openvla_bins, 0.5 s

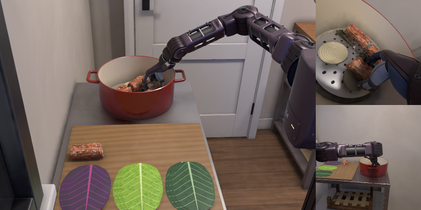R -14 -63 1404, 3 90 44, -87 -19 45, 58, tips 13 4 105, 20 74 105, 6 75 106, -8 34 55, -18 32 50. Base. Camera 763, 2 -84 -55

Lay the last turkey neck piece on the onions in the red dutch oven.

116 81 69 123 141 150 219 128 124 128 128 132 128 128 132 128 128 128 129 128 128 128 128 128 128
